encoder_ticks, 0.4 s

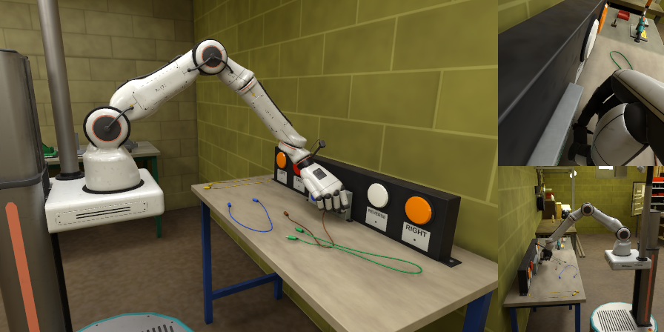R joints 6 50 88 -75 42 134, 773 -183 27, 37 5 -93, -1 -100 -5, 0, tips 25 54 154, 26 80 157, 10 64 89, -14 62 79, -32 60 72. Torso joints 526. Base. Camera 22 -972 452, 44 87 -24, 89 -45 1
2114,2618,3049,1190,2525,3573,0,25,54,154,26,80,157,10,64,89,-14,62,79,-32,60,72,526,0,0,2048

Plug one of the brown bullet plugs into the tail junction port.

2113,2629,3030,1198,2530,3560,0,29,70,145,30,63,147,9,64,88,-15,61,78,-31,60,72,526,0,0,2048
